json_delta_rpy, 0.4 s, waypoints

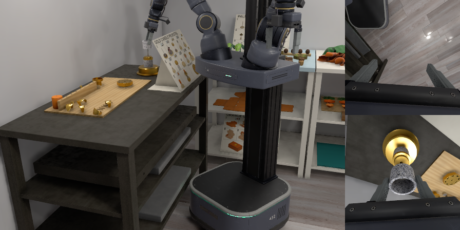R 142 -646 198, 27 -12 -96, 40 92 0, 57. L 310 439 328, 0 0 -100, 9 100 0, 110. Base. Camera 1411 1241 581, -57 -74 -35, -79 61 -3

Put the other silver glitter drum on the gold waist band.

{"right": {"position": {"x": -0.3, "y": -0.8, "z": -47.8}, "rotation": {"roll": -0.1, "pitch": 0.0, "yaw": 0.0}, "grip": 0.44}}
